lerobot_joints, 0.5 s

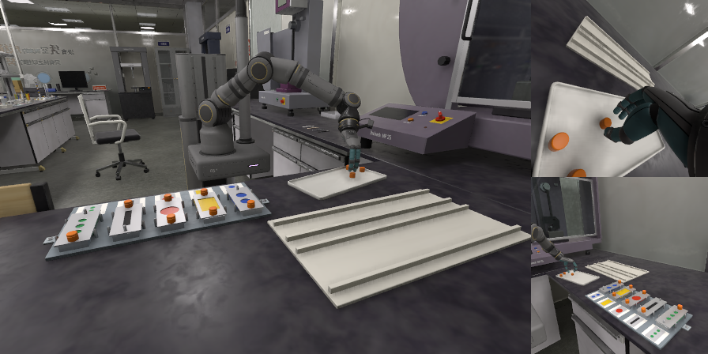R joints -38 47 21 75 118 -70 -70, 479 340 839, 6 -3 -100, 86 -50 7, 26, tips 13 20 104, 18 59 105, 3 59 105. Torso joints 459. Base. Camera 1146 -219 1112, -87 34 -35, 37 93 -1
{"j1.pos": -37.7, "j2.pos": 46.7, "j3.pos": 21.1, "j4.pos": 74.6, "j5.pos": 118.2, "j6.pos": -69.5, "j7.pos": -69.9, "grip.pos": 33, "thumb_x.pos": 13.2, "thumb_y.pos": 19.8, "thumb_z.pos": 104.4, "index_x.pos": 17.6, "index_y.pos": 59.0, "index_z.pos": 105.0, "middle_x.pos": 3.1, "middle_y.pos": 58.7, "middle_z.pos": 104.8, "t1.pos": 459.4, "forward.pos": 0.0, "left.pos": 0.0, "turn_left.pos": 0.0}

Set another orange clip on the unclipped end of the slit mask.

{"j1.pos": -37.8, "j2.pos": 49.1, "j3.pos": 20.5, "j4.pos": 74.3, "j5.pos": 117.1, "j6.pos": -68.0, "j7.pos": -68.4, "grip.pos": 33, "thumb_x.pos": 13.2, "thumb_y.pos": 19.9, "thumb_z.pos": 104.4, "index_x.pos": 17.6, "index_y.pos": 59.1, "index_z.pos": 105.0, "middle_x.pos": 3.1, "middle_y.pos": 58.7, "middle_z.pos": 104.7, "t1.pos": 459.4, "forward.pos": 0.0, "left.pos": -0.1, "turn_left.pos": 0.0}
